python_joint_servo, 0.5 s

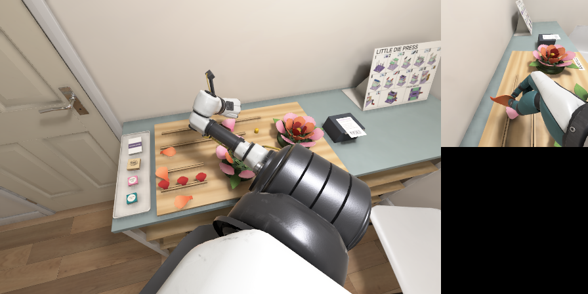R joints 6 35 92 -15 -100 145, 392 -592 140, 47 -44 -77, -73 -68 -6, 0, tips 15 40 124, 17 52 125, 6 45 64, -10 43 56, -22 42 51. Torso joints 446. Base. Head -53 53. Camera 39 -65 691, 36 -48 -80, -80 -60 0
arm.servo_j([0.109, 0.617, 1.611, -0.258, -1.742, 2.527])
arm.gripper.move(0.000)
arm.move_thumb(0.015, 0.040, 0.124)
arm.move_index(0.017, 0.052, 0.125)
arm.move_middle(0.006, 0.045, 0.064)
arm.move_ring(-0.010, 0.043, 0.056)
arm.move_little(-0.022, 0.042, 0.051)
torso.move(0.446)
base.move(0.000, 0.000, 0.000)
head.move(-0.926, 0.919)

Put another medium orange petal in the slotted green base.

arm.servo_j([0.122, 0.607, 1.597, -0.271, -1.739, 2.517])
arm.move_thumb(0.017, 0.047, 0.122)
arm.move_index(0.017, 0.047, 0.123)
arm.move_little(-0.021, 0.041, 0.052)
base.move(-0.067, -0.006, -0.004)
